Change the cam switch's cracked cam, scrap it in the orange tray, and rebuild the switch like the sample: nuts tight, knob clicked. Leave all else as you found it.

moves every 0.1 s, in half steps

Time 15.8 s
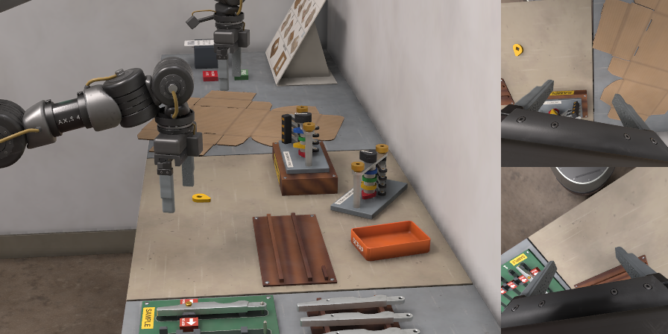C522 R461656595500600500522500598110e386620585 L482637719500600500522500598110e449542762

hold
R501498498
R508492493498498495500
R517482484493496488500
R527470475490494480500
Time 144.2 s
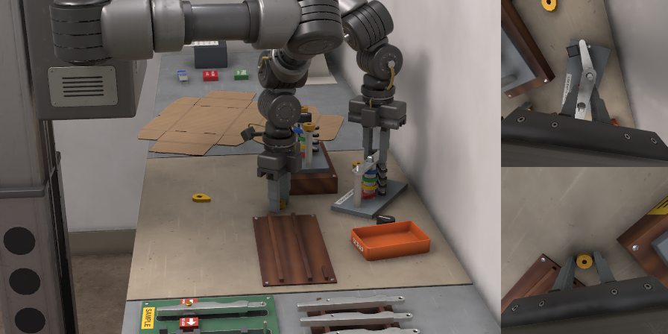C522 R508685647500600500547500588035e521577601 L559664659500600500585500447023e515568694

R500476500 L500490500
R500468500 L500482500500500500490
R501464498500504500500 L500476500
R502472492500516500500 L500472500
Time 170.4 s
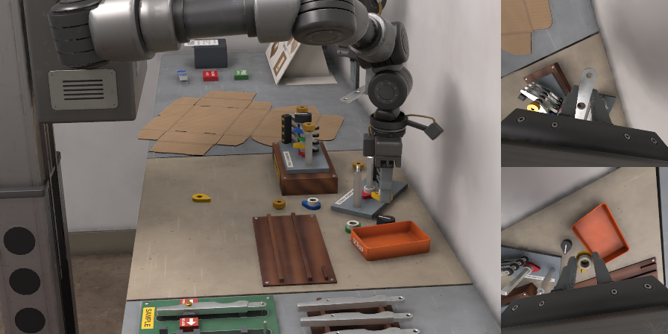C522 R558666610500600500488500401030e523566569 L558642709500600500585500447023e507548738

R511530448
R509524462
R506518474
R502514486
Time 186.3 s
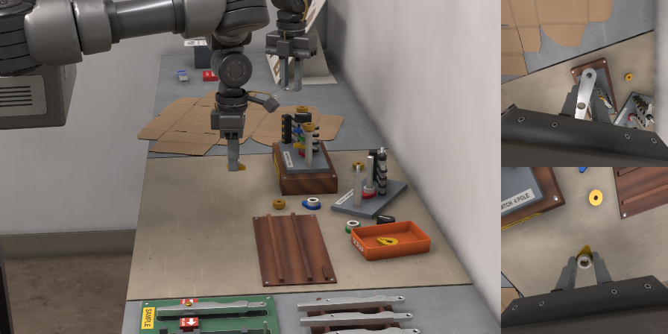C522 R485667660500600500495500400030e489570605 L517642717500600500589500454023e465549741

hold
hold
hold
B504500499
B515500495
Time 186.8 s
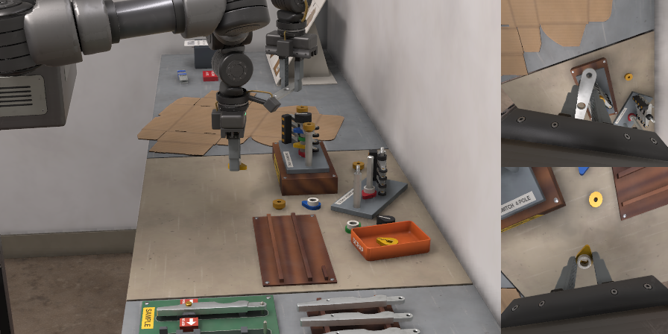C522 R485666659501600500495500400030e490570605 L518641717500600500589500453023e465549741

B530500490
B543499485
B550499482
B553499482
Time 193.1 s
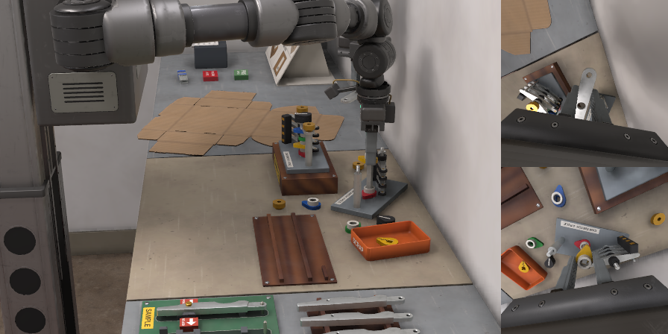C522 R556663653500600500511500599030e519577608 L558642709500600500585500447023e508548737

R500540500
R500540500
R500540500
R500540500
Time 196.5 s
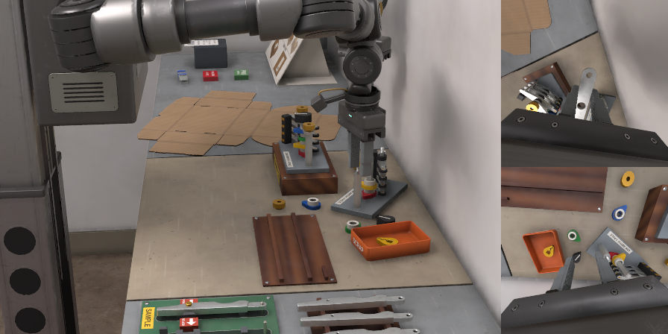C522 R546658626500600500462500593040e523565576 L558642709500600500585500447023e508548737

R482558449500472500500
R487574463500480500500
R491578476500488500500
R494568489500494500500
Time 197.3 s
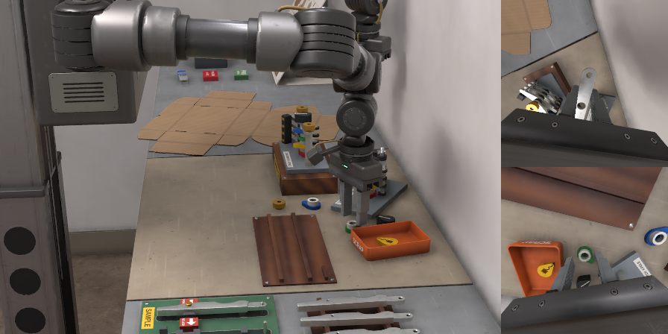C522 R544679619500600500450500587040e523580570 L558642709500600500585500447023e508548737

R500502500
hold
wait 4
R499510502500498500500
R497520501
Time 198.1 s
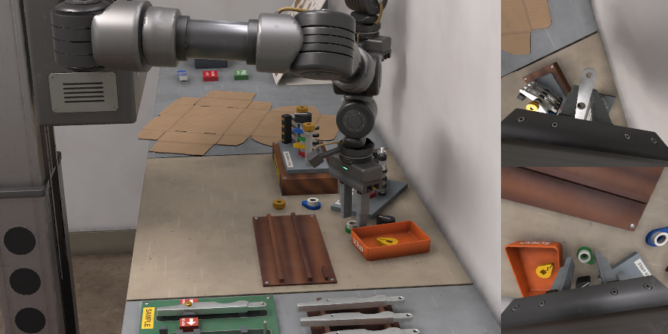C522 R544681619500600500449500586040e523580570 L558642709500600500585500447023e508548737

R498524499
R500522500
R500516500
R500506500
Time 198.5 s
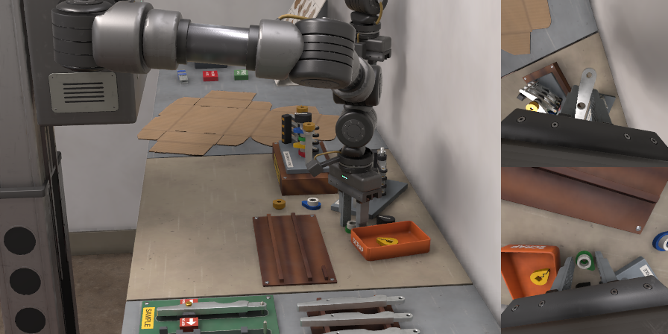C522 R544685619500600500449500586040e523584571 L558642709500600500585500447023e508548737

hold
hold
R500500500
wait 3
R498500499500500500486
hold
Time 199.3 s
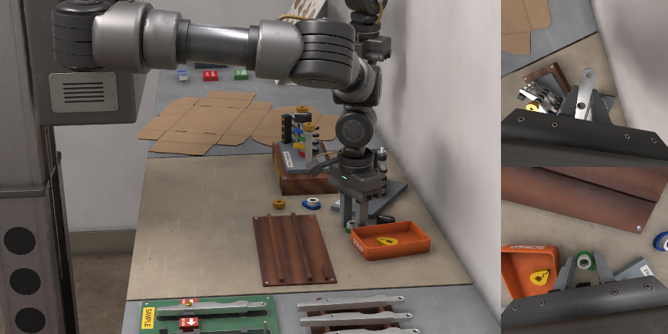C522 R544685619500600500449500586031e523584571 L558642709500600500585500447023e508548737

hold
hold
R500492500
R500482500500500500493
R500462500500500500504
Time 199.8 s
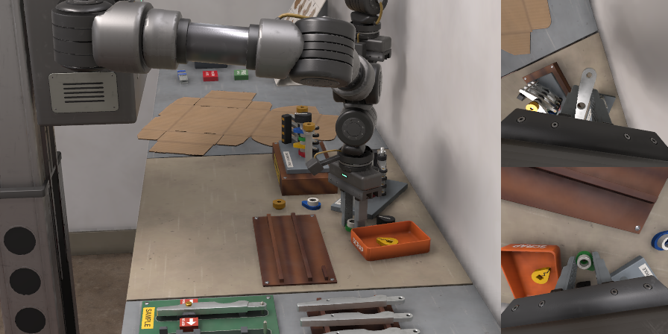C522 R544683619500600500449500586030e523583570 L558642709500600500585500447023e508548737

R500442500
R500424504e502444496
R502412510e499434502 Le502504501
R507412519
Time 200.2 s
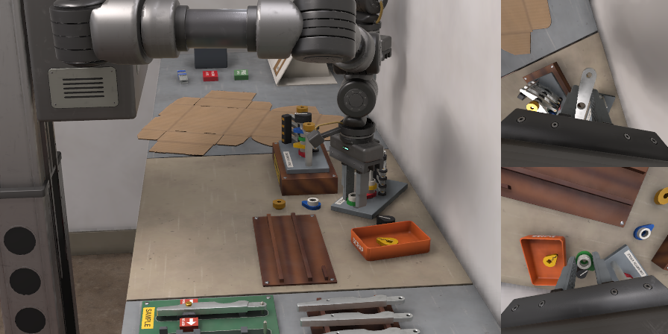C522 R544668620500600501449500586030e523572569 L558641708500600500584500447023e508548737

R508424530
R516438545
R517468557
R522486566
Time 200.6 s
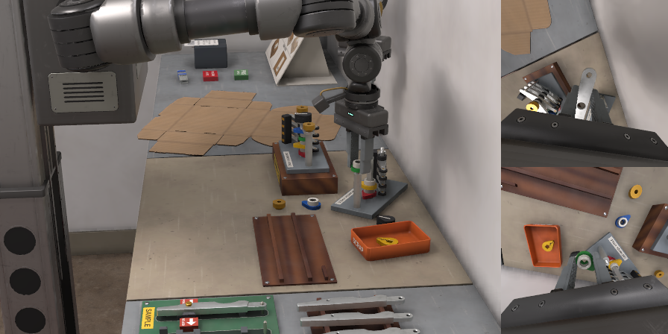C522 R547656629500600500449500586030e523565577 L558642708500600500585500447023e508549737

R525496569
R524498571
R523498568
R520498560
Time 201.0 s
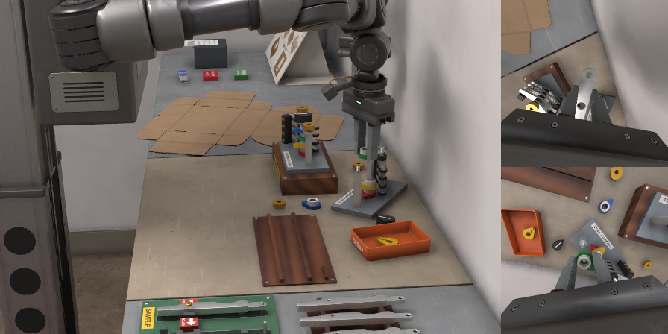C522 R553655644499600500449500586030e522566595 L558642709500600500585500447023e508549737

R516500550
R512502536
R509504524
R505508513
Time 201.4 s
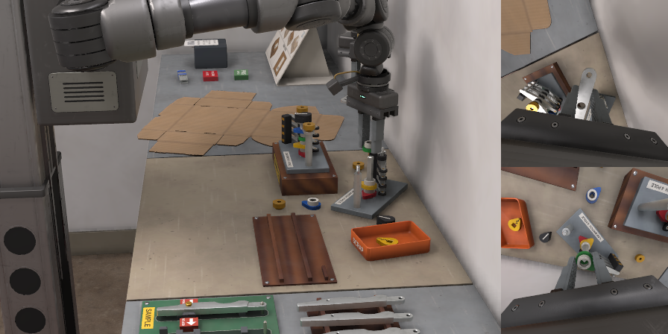C522 R556655652500600500449500586030e519568606 L558642709500600500585500447023e508549737

R502510505
R500510500
hold
R500502500
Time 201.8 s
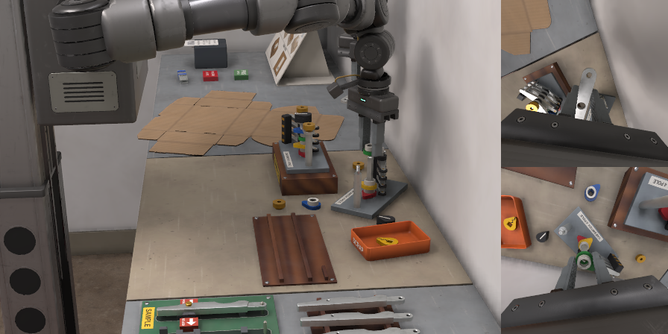C522 R556657653500600500449500586030e519569607 L558642709500600500585500447023e508549737

R500500500
hold
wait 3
R498502499
R498506499
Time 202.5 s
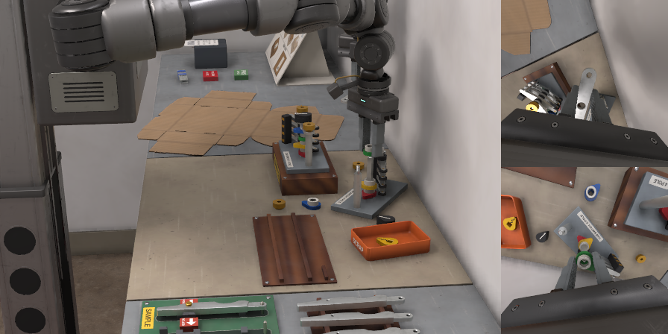C522 R556658653500600500449500586030e519570607 L558642709500600500585500447023e508549737

R498510499
R498512499
R500514500
R500518500
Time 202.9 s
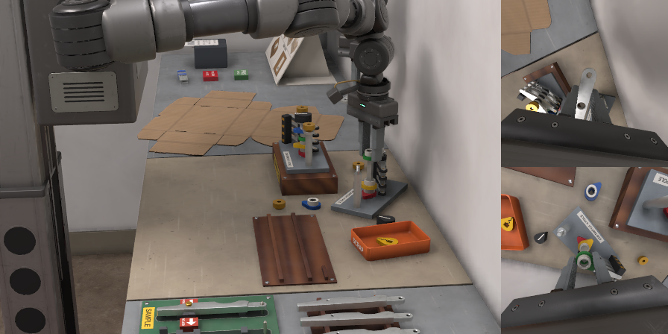C522 R556661653500600500449500586030e519571607 L558642709500600500585500447023e508549737

R498528499
R498536499e498518508
R500540500e498522510 Le501498498
R500540500e498524510
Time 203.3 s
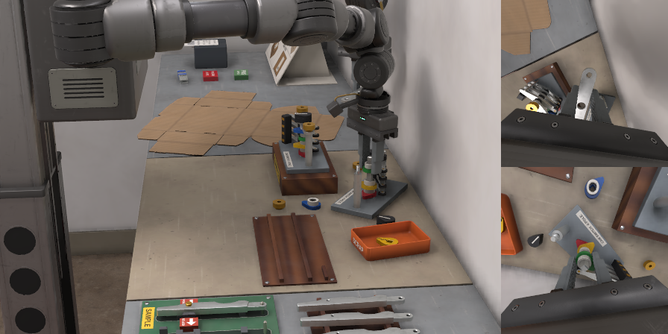C522 R556669653500600500449500586030e519575609 L558642709500600500585500447023e508548737

R498534499e497524505
R500516500e501512503
R498510499
hold
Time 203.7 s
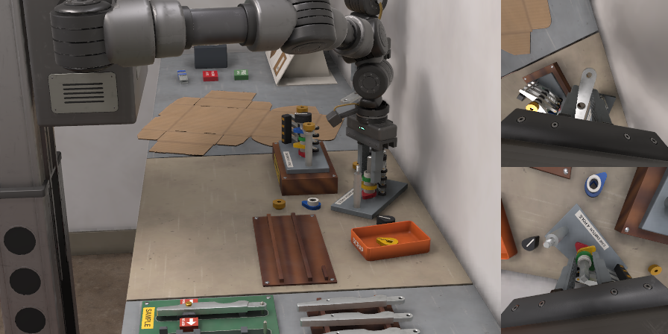C522 R556672653500600500449500586030e519579609 L558642709500600500584500447023e508549737

hold
hold
R500500500498500499510
hold
hold
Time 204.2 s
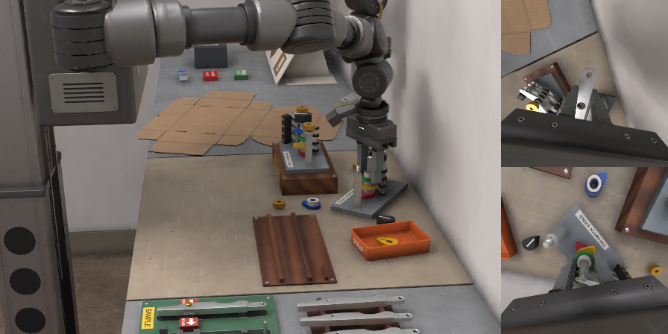C522 R556672653500600499449501586040e518579610 L558642709500600500585500447023e508549737

hold
R498498499
R498488499
R500476500
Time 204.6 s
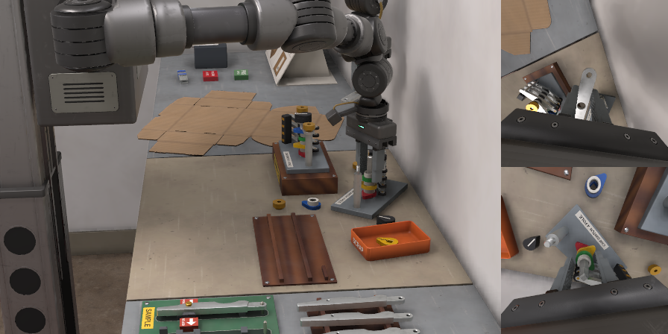C522 R556671653500600500449501586040e519578609 L558642709500600500585500447023e508549737

R500454500
R500438500
R500434500
R498444499
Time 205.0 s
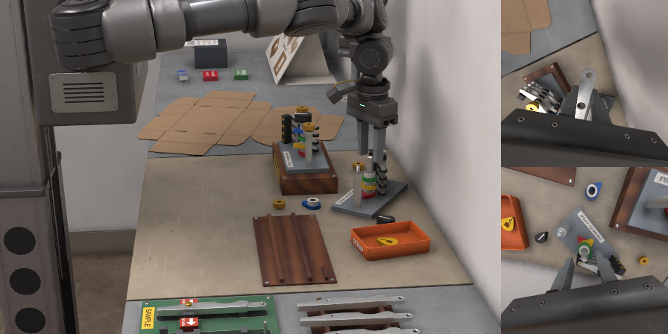C522 R556658653501600500449501586040e519571608 L558642709500600500585500447023e508549737

R494462499502492501500
R490482498499480502500
R484494497499462502500
R478498496500444500500e501476485
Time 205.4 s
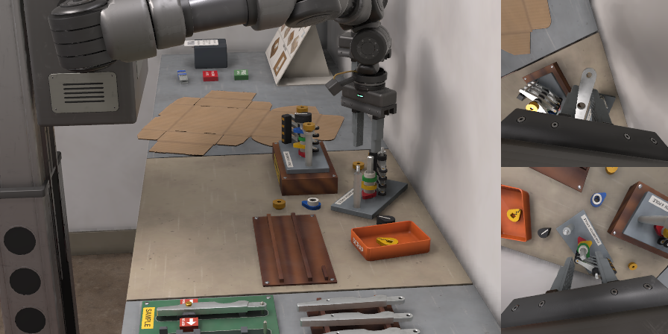C522 R553655652500600500433500574040e519566606 L558642709500600500585500447023e508549737

R470500493500424500500e501470478
R461500493500410500500e500468480
R460498492500404500500e500466482
R458500491500400500500e498466486
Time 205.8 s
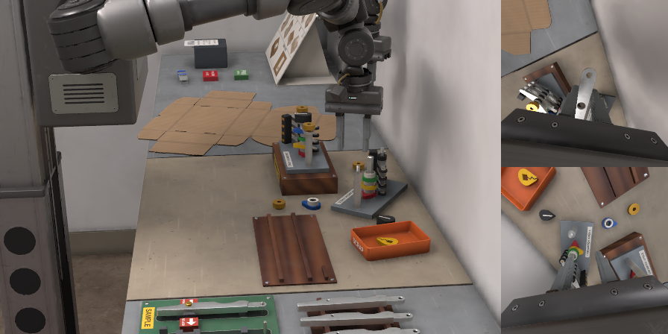C522 R545655651501600500401501517040e519559602 L558642709500600500585500447023e508549737

R458500491499398502500e496468489
R458500491499398502500e494468493
R459510494500400500500e493474497
R457520493500400500500e495484502
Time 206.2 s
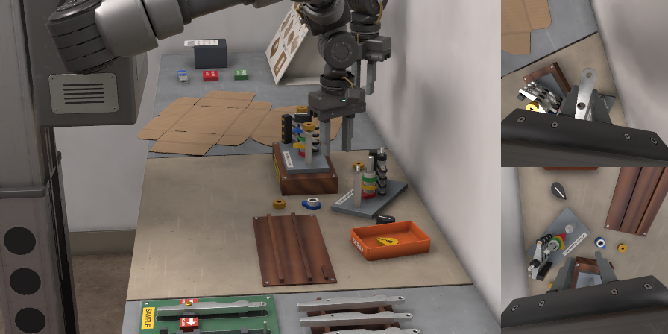C522 R536656649501600500417500444040e518553600 L558642709500600500585500447023e508549737

R458534491499400502500e503508499
R461544493499404502500e508524497
R466562493502416501500e511546496
R472570493502432501500e510552502
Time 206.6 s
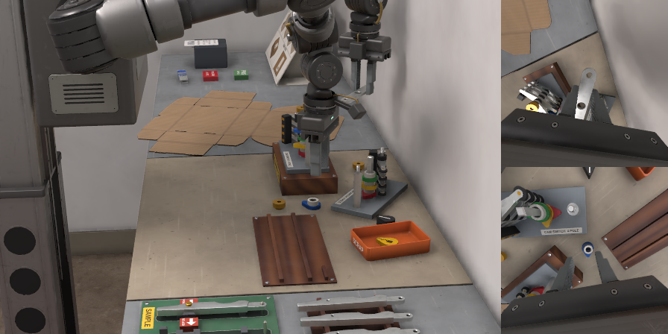C522 R528667648500600500468500405040e519557600 L558642709500600500585500447023e508549737

R480570495500452500500e508556506
R487560499500468500500e508558502
R494542499500484500500e506546496
R498522499
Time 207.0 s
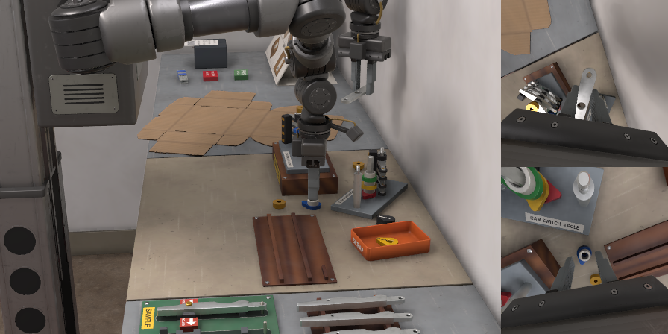C522 R526678648500600500488500401040e521569600 L558642709500600500585500447023e507549737

R500510500
hold
hold
hold
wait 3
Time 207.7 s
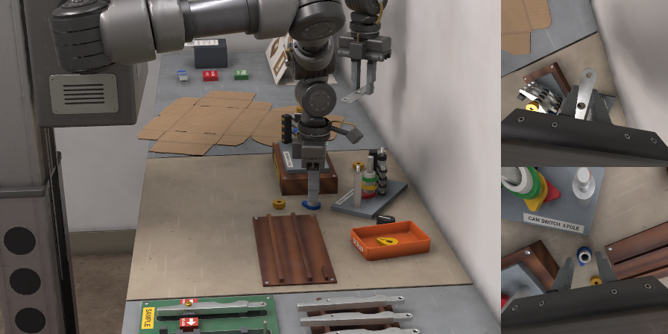C522 R526679648500600500488500401040e521570600 L558642709500600500585500447023e507549737

R498504499
R498510499
R500520500
R500524500
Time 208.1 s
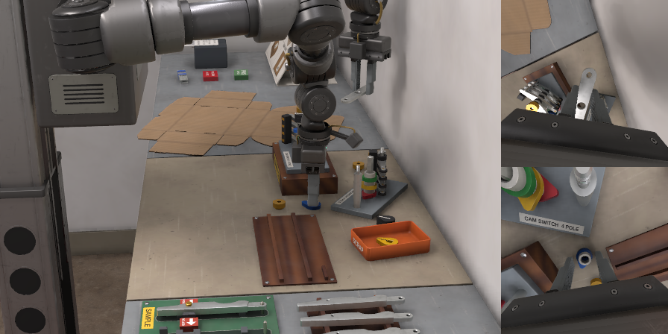C522 R526682648500600500488500401040e521572601 L558642709500600500585500447023e507549737

R500520500e503530495
R500514500
hold
R498502499
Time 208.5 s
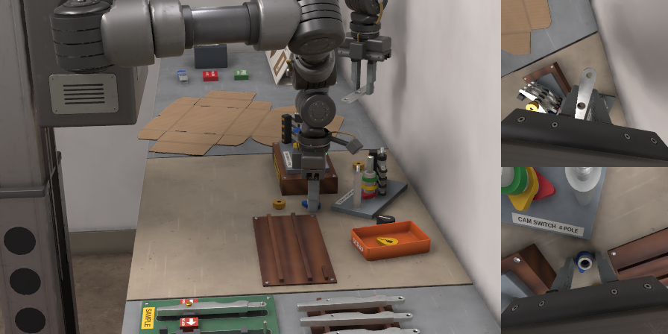C522 R526685648500600500488500401040e521576600 L558642709500600500585500447023e507549737

hold
hold
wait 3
R500500500501500498486
hold
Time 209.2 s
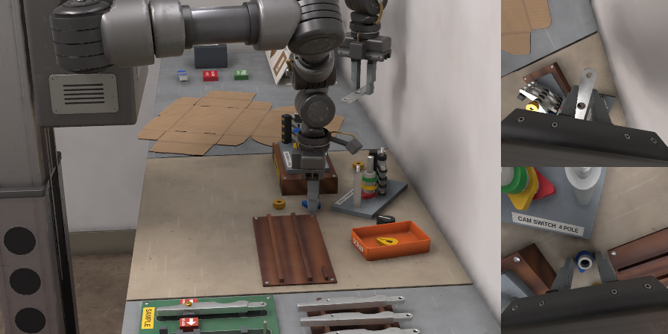C522 R526685648500600500488500401035e521576600 L558642709500600500585500447023e508549737

R498500499500500500500
hold
R500494500500500500493
R500484500
